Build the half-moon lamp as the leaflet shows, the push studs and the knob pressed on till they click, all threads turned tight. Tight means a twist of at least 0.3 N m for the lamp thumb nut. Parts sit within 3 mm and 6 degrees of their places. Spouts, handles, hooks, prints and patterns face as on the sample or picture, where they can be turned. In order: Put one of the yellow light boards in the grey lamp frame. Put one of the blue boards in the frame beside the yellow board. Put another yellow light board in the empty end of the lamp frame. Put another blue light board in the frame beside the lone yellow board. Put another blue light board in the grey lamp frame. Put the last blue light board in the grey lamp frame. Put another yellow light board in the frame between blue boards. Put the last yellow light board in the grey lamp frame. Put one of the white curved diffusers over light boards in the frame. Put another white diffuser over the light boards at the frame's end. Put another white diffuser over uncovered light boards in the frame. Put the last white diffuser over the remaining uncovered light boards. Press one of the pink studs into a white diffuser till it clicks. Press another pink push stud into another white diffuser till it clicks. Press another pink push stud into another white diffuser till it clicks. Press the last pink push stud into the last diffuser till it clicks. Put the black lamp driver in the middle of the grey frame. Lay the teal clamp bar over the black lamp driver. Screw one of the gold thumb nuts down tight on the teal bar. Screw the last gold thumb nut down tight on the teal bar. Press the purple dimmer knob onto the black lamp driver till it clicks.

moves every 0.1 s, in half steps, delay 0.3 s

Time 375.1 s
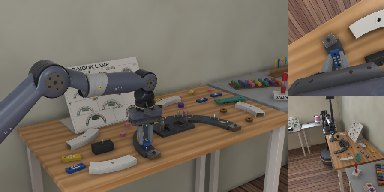C519 R501649541501600500407500462025e432575493

R498506501
R498506499
R499508498
R499508498
R499508498
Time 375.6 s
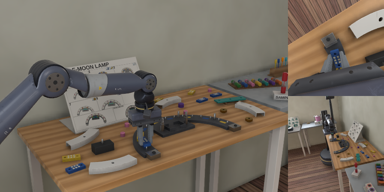C519 R501650541501600500407501462025e432575493

R499508498
R499506498
R498506499
hold
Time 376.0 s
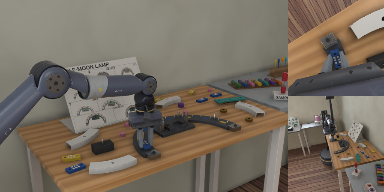C519 R501653541501600500407501462025e433576494

hold
R499498498
hold
R499498498500500500510
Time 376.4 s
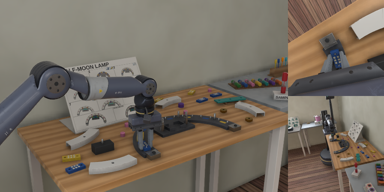C519 R501654541501600500407501462025e433576494

hold
hold
hold
hold
hold
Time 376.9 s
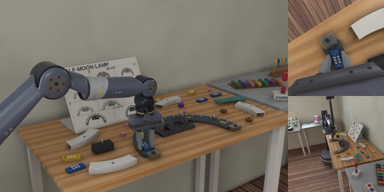C519 R501654541501600500407501462035e433576494

hold
hold
R498500499
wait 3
R499486498
R495474495
R474474480
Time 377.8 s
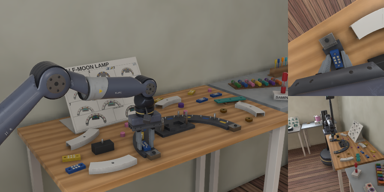C519 R500654541501600500407501462035e433576494

R451480464
R436488455
R436494457
R451498466
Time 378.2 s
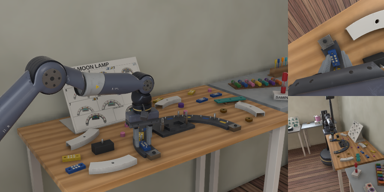C519 R495650537501600500407501462035e428567490

R471498477
R486500487
R495498495
hold
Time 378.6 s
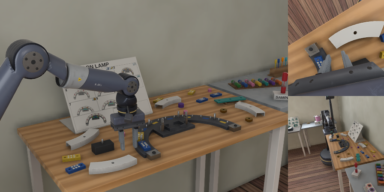C519 R485649530501600500407501462035e421557485

hold
R500496500
R499486498e502488499
R499472498e502474499
R499460498e500464500
R498452499e499460498
